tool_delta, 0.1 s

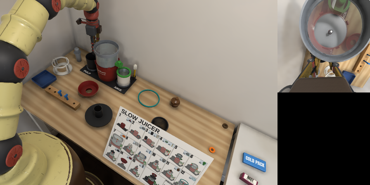R -209 717 909, -1 100 0, -19 0 -98, 27. Base. Camera 904, 7 78 63, 100 -9 0

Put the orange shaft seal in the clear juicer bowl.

R500500494500500500508 B500500500
